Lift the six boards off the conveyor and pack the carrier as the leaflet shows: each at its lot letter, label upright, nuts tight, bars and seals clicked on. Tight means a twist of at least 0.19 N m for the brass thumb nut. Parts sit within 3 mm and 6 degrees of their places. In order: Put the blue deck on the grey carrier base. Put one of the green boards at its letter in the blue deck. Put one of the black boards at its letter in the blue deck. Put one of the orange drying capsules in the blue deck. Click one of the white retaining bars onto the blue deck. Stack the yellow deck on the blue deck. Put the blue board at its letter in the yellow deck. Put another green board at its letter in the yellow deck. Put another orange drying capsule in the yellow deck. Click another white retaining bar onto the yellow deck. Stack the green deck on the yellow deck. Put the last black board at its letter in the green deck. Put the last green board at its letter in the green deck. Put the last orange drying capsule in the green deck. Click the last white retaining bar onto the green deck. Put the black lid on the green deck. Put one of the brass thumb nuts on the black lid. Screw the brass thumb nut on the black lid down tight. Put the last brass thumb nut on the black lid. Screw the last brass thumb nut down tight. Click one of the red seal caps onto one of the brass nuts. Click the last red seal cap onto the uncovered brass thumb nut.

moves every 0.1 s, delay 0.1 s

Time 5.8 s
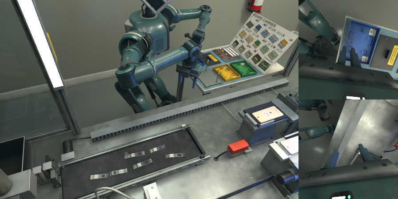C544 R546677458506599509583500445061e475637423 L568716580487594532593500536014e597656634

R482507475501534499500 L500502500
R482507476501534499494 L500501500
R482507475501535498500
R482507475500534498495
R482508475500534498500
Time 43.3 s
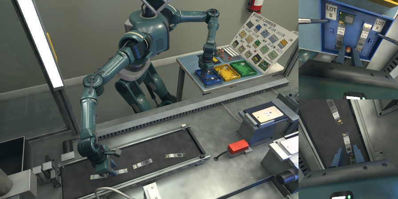C544 R461719364533594507520500402032e436657434 L589726536500600501535501406019e604652607

L500487500e500489502
L500476500
L501466501500498500500
L503460505500491500500
L507460511500485500500
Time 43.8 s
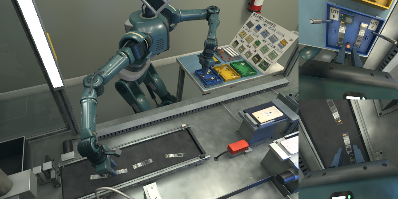C544 R461719364533594507520500402032e436657434 L589717536500600501536501407020e604646608

L516467520500482500500
L523476529500481500500
L527488535500481501500e490493539
L529496537500482501500
L531500538500481500500
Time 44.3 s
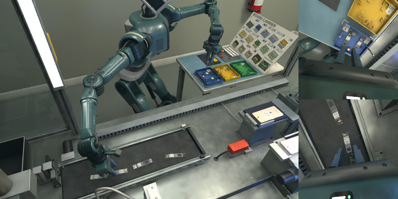C544 R461719364534594507520500402032e436657434 L598702548500600500563500422020e601640623

L530501538500481500500
L529503538500481500500
L530504538500481500500
L530506538501481500500
L530508538501481500500e487502521
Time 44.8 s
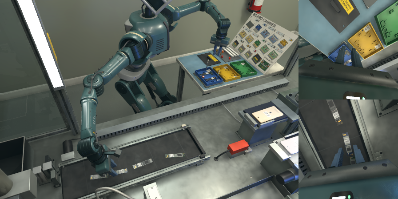C544 R461719364534594507520500402032e436657434 L614702568499600500586500449020e594643641

L529510537500481499500
L529510536500481499500
L529511537500481500500
L529511537500481500500
L529510537500481500500
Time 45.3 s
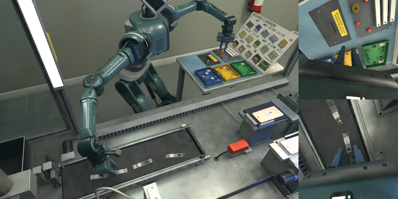C544 R461719364533594507520500402032e436657434 L630708588499600500598501482020e588646650

L529510536500482499500
L529511536500482499500
L529513536500481500500e500502500
L526517532500482500500e502500497
L521520526500484500500e504504496
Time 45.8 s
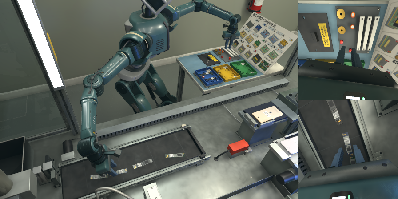C544 R461719364533594507520500402032e436657434 L646714608500600500599501517020e586648653

L514521517501489499500
L507520508501493499500
L502514502
L500507500
hold
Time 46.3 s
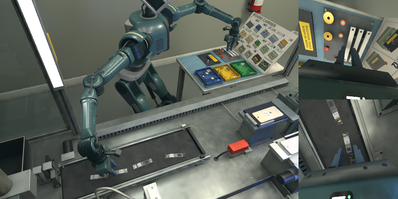C544 R461719364533594507520500402032e436657434 L652724616500600500594500535020e588651651

L500501500
hold
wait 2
L498503500
L496506499
L496508500
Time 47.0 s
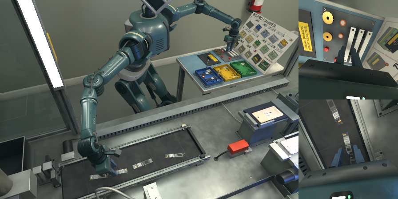C544 R461719364533594507520500402032e436657434 L652725616500600500594500534020e588651651

L498507500
L499504500
hold
L497502499
L495502498
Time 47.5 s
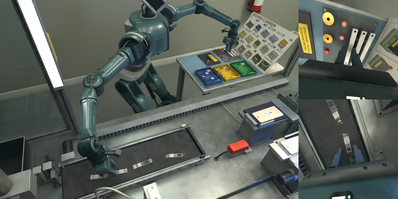C544 R461719364534594507520500402032e436657434 L651727616501600501594499534020e587652651

L496501499
L499500500
L502499501
L505499502
L505501501
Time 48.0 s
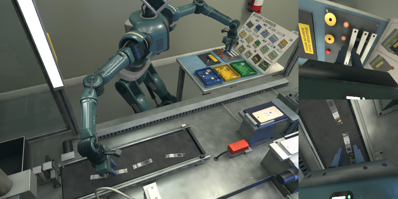C544 R461719364533594507520500402032e436657434 L650727615500600501594499534020e587652652

L502504500
L501506500
L501506501
hold
L500501500
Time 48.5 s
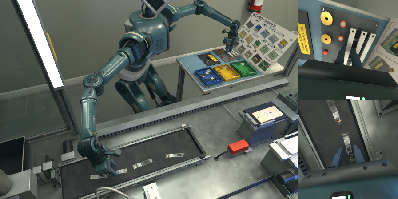C544 R461719364533594507520500402032e436657434 L651729616500600500594500534020e588653650

L499500499500500500480
hold
L500500500
hold
hold
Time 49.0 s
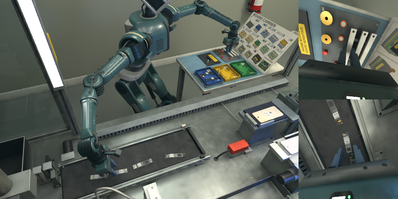C544 R461719364533594507520500402032e436657434 L651729616500600500594500534013e588653650

hold
L500494500
L499486499
L497474496
L492467489
L484467477e497489503
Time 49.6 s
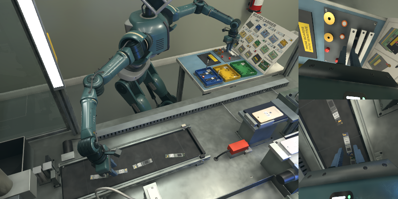C544 R461719364533594507520500402032e436657434 L651723615500600500594499534013e587651652

L477471467e499489501
L472476460e501490498
L470478457
L470480457
L470480456500500501500
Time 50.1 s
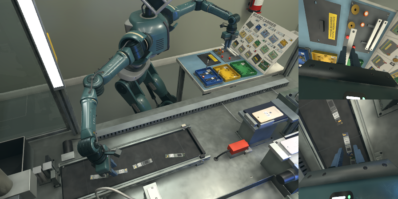C544 R461719364533594507520500402032e436657434 L639709598501600501594499535013e587646652

L469481455
L469483455e512488481
L469487456
L468491454
L468497453
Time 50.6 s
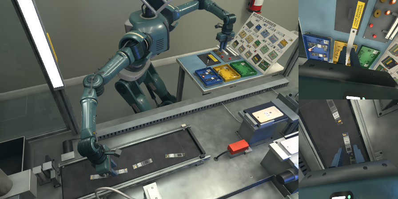C544 R461719364533594507520500402032e436657434 L624700577501600501594499535013e592641643

L468499453
L468500453e515493462
L469502454e513492460
L471513458
L476525465
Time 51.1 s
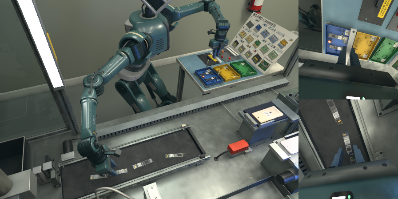C544 R461719364533594507520500402032e436657434 L605698550501600501594499535013e600638624

L486537479500500501500
L495543491
L500538499
L501529500
L501517500e500504498
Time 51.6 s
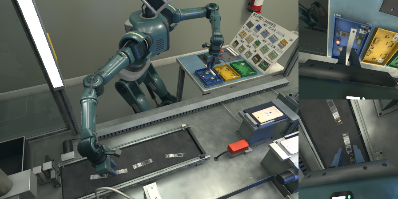C544 R461719364533594507520500402032e436657434 L598716540500600501594500535013e603646613

Re500501499 L500509500e501501499
hold
hold
hold
hold
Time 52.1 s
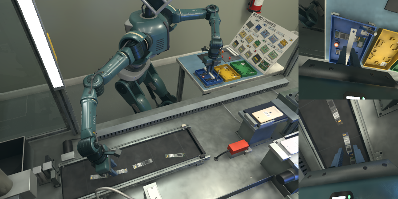C544 R461719364533594507520500402032e436657434 L598721540500600501594500534013e604647612

hold
L500505500
L500511500
L500511500
L500507500499500500500
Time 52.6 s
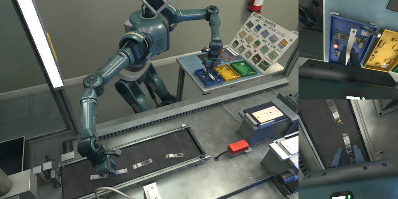C544 R461719364533594507520500402032e436657434 L598724540500600501594500534013e604649612

L500505500
L500505501
L500507500
L500506500
L500506500
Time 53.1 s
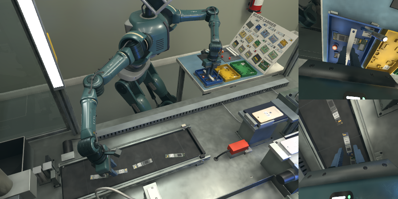C544 R461719364534594507520500402032e436657434 L598726540500600500594500535013e604650612

L500509500
L500511500
L500512500
L500512500
L500512500
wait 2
L500506500500500500500
L500501500500500500510
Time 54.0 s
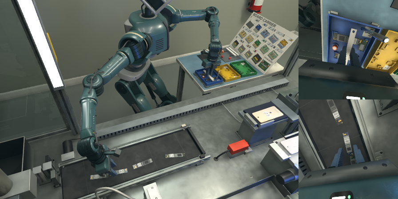C544 R461719364534594507520500402032e436657434 L598727540501600500594499534013e604651612

L500500500500500500507
hold
hold
L500499500
L500494500
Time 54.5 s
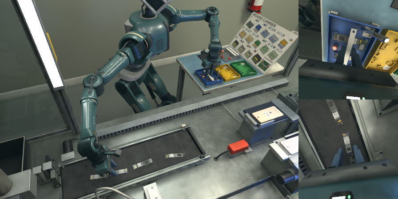C544 R461719364533594507520500402032e436657434 L598727540501600500594499534020e604651612

L500487500
L500476500
L500468501e498481504
L504459502
L510457505500500500496
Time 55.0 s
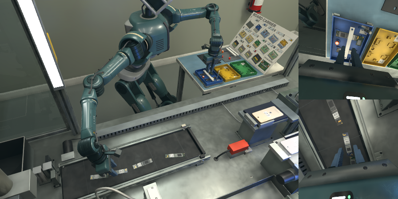C544 R461719364534594507520500402032e436658434 L599715540501600500594499535020e603646613

L524463509
L537479514
L541502515500500501500
L536523514e501511505
L523537509e502513500
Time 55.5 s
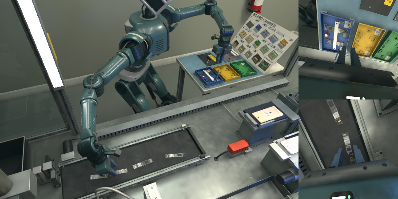C544 R461719364533594507520500402032e436658434 L614705546500600499594500535016e602641619

L511540504
L503536501
L501525500
L500515500
L500507500
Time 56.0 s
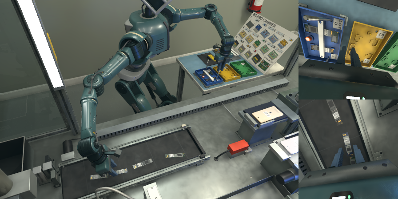C544 R461719364533594507520500402032e436657434 L618722548500600500594500534016e602648619

hold
L500501500
hold
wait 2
L500505500501500500500
R500501500 L500510500
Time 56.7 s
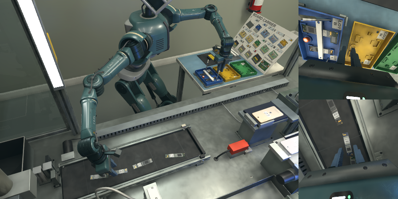C544 R461719364533594507520500402032e436657434 L619723548500600500594500534016e602649619

R501506500500499500500 L500512500
R501511501 L500511500
R501511501500499500500 L500509499
R500509500 L499506499
L499503500
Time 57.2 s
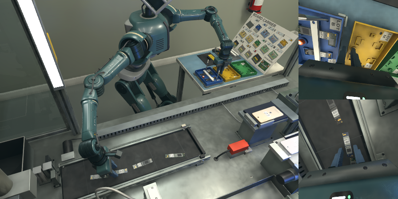C544 R461722364533594507521500402032e437657434 L619729547500600501594500534016e603652618

hold
hold
R500501500500500500481 L500500500500500500484
hold
hold
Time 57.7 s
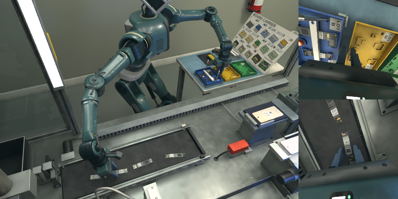C544 R461723364534594507521500402027e437657433 L618729547500600501594500534011e603652618

hold
hold
R500500501500500500493
R500500501500500500504
hold
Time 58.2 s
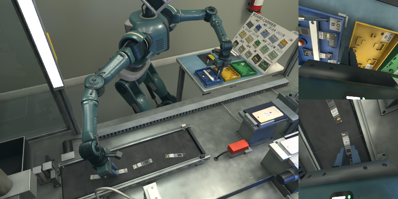C544 R461723364534594507521500402019e437657433 L618729547500600501594500534002e603652618

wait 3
L500494500
L500487500
L500475500
L500465500e499481502
L500456500
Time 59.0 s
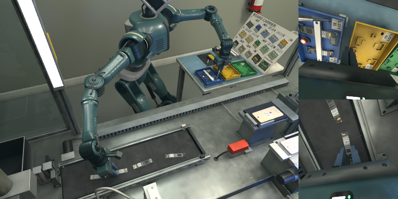C544 R462723364533594507521500402019e437657433 L618724548500600501594500534002e603650619

L497452500
L490455500
L483460499
L479475499
L480489499
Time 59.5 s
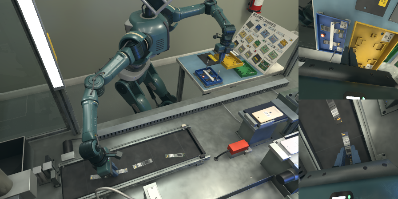C544 R462723364534594507521500402019e437657433 L615701547500600500594500535002e601640621

L486497499
L492499500
L497500500
hold
hold
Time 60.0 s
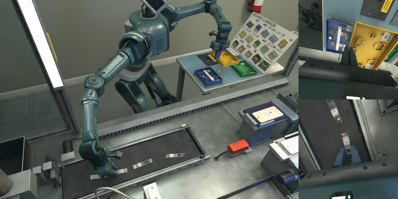C544 R461723364534594507521500402019e437657433 L608698547500600500594500535002e601639622

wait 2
L495500497
L488500494e501496493
L478500489e502495488
L470500484e502493484
L464500481e503495479
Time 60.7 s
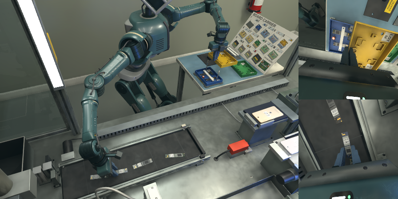C544 R461723364533594507521500402019e437657433 L603698544500600501594500535002e601637619

L462500480
L467502482
L476506487
L487509493
L494510497
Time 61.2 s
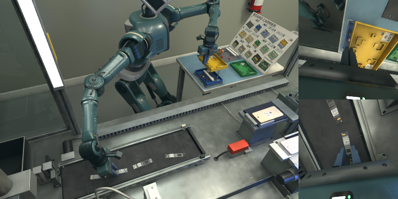C544 R461723364534594507521500402019e437657433 L586700535500600500594500535002e603636608

L499510499
L500508500
L500505500
L500503500
hold
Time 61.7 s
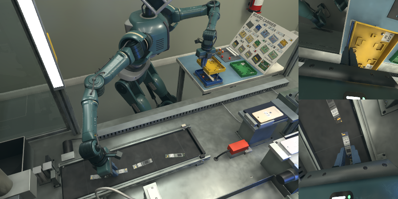C544 R461723364533594507521500402019e437657433 L584704535500600500594500535002e603638607

hold
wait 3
L501501500
L500503500
L500504500
L500504500
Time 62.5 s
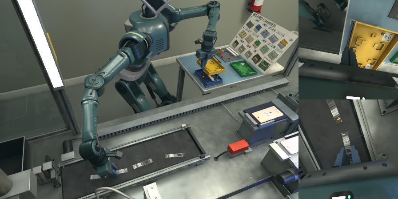C544 R462723364533594507521500402019e437657433 L585706535500600500594500535002e603639607

L500504500
L500505500
L500505500
L500504500
L500504500
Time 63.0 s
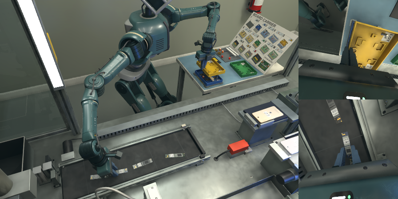C544 R462723364534594507521500402019e437657433 L585708535500600500594500534002e603640606

L500504500
L500504500
L500504500
L500504500
hold
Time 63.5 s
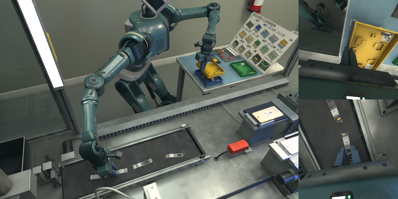C544 R461723364534594507521500402019e437657433 L585711535500600500594500534002e604642606

hold
hold
L500506500
L500514500e500504495
L500520500
L500520500
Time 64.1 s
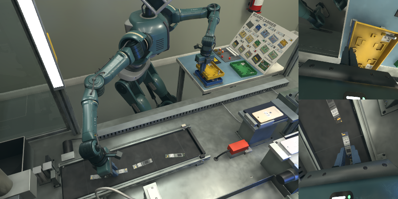C544 R462723364534594507521500402019e437657433 L585715535500600500594500534002e604643606

L500516500
L500510500
L500505500
hold
hold
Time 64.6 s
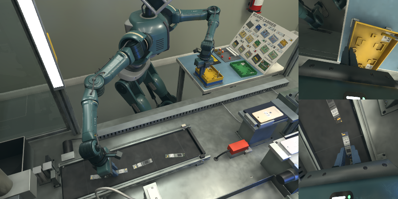C544 R461723364534594507521500402019e437657433 L584721535500600500594500534002e604647605

R500494500 L500501500500500500512
R502487502 L500499500
R509481509501500500500 L500494500
R517477516 L501486501
R527479526500499500500e479505515 L502474502
R535484534e479508517 L503464506500502500500
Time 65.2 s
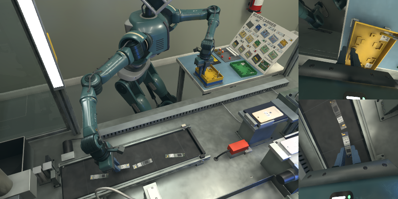C544 R465716367533594507521500402019e432657437 L585718535500600500594500534014e604645605

R539489538500499499500e483508515 L510463517500506500500
R540491538501499499500 L518467529501510500500
R540492539 L525480539501512500500
R540492540501499500500 L529491544500513500503e487499550
R541492540 L532498547500513500500
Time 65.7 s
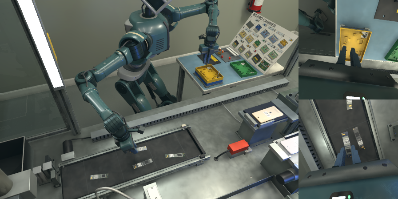C544 R485710386533594507523500403019e424659444 L592702546500600501597499522014e601638620

R541492540501499499500e501500499 L532501548500513500500
R540492539501498499500e504499496 L531503547500513500500
R540492538e507499493 L531505547500513499500
R541492539e512497489 L532508547501513499500
R541492539500499500500e516495486 L531510547501513500503
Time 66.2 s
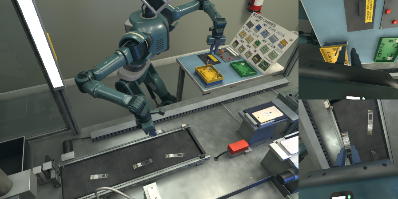C544 R506705407533594508525500403019e425659443 L609702571500600499600500499017e592642644

R541493539e519494484 L531511547501513500500
R540492539 L531512547500513500500
R540492539500499499500 L531512546500513499500
R540493539 L531513546500513499500
R540494539501498500500 L531513546500513499500
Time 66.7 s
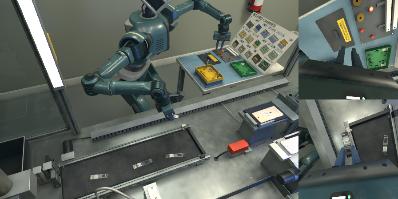C544 R526701425533594508526500403019e436655434 L624708593499600500597500478020e582647657

R540495539 L530514545500513499500
R540497539 L528517542501512499500
R540498539500499499500 L524521535501511500500
R540499539 L516523522500508500500
R540500539e555486493 L508522510500505499500e503502498
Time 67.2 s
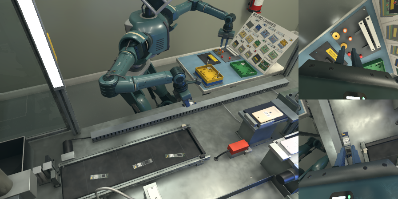C544 R550699448533594510528500404019e459648424 L641717618499600500589501454020e579650660

R540500539500499500500e560485498 L503516503e503499499
R541499539e559485502 L501508501
R541500539500499499500e558489507 L500503500500500500500
R541499539500499499500e557491512
R540500539e555492516
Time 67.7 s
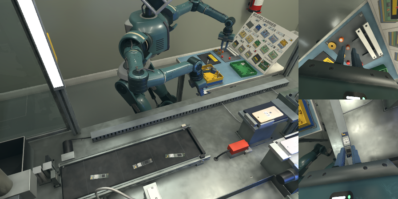C544 R569699467532594510529500404019e491641423 L643724621500600500587500450020e580650659

R540499540500499499500
R538500540
R535500543500499500500
R527500547500499500500
R518499551500499499500
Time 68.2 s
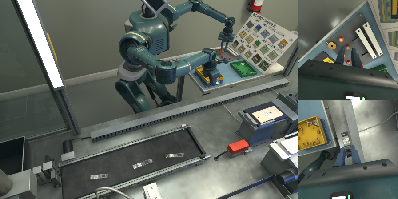C544 R592699490532594511531500405019e519639435 L643724621500600500587500450020e580650659

R507500554500499499500e532495529
R500500556e530492532
R495499556500499500500
R493500555500498500500
R493502556
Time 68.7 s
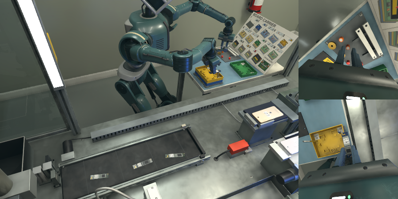C544 R596699519532594511533500405019e537636451 L643724621500600500587500450020e580650659

R494507553
R495517544501499499500
R496528534
R497530518
R498526507
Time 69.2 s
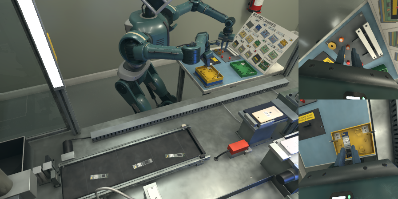C544 R594706544533594512534500406019e549639469 L643724621500600500587500450020e580650659

R500516501500500500500
R500509500
hold
hold
hold
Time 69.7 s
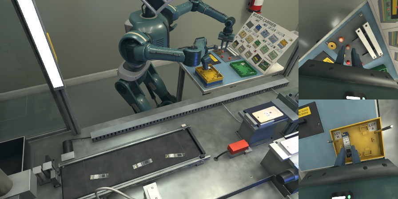C544 R593714546532594512535500406019e550643471 L643724621500600500587500450020e580650659

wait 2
R499506499
R499511499500501501500e501503502
R499512500
R500509500
R499507500
R500505500
